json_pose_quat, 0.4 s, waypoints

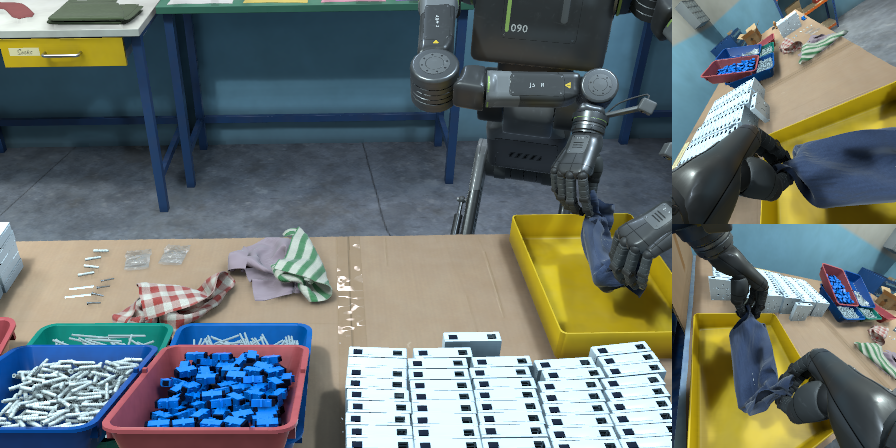R 416 153 120, 12 26 -96, 91 -41 0, 0, tips 14 43 123, 22 57 126, 5 54 124, -12 51 122, -27 53 109. L 598 223 114, -6 -4 -100, -56 83 0, 0, tips 18 -42 123, 22 -57 126, 4 -54 125, -12 -49 122, -27 -51 109. Base. Camera 1641 80 808, -80 -28 -53, -32 95 -1
{"right": {"position": [0.416, 0.153, 0.120], "rotation": [0.079, -0.831, -0.538, -0.122], "gripper": 0.000, "thumb": [0.014, 0.043, 0.123], "index": [0.022, 0.057, 0.126], "middle": [0.005, 0.054, 0.124], "ring": [-0.012, 0.051, 0.122], "little": [-0.027, 0.053, 0.109]}, "left": {"position": [0.598, 0.223, 0.114], "rotation": [0.037, 0.291, -0.956, 0.010], "gripper": 0.000, "thumb": [0.018, -0.042, 0.123], "index": [0.022, -0.057, 0.126], "middle": [0.004, -0.054, 0.125], "ring": [-0.012, -0.049, 0.122], "little": [-0.027, -0.051, 0.109]}, "base": [0.000, 0.000, 0.000]}

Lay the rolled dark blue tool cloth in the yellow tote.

{"right": {"position": [0.409, 0.173, 0.103], "rotation": [0.084, -0.834, -0.530, -0.133], "thumb": [0.017, 0.060, 0.116], "index": [0.021, 0.045, 0.121], "middle": [0.005, 0.052, 0.123]}, "left": {"position": [0.591, 0.243, 0.092], "rotation": [0.017, 0.306, -0.952, 0.005], "thumb": [0.018, -0.061, 0.114], "index": [0.020, -0.042, 0.120], "middle": [0.004, -0.048, 0.122], "ring": [-0.012, -0.050, 0.122]}}
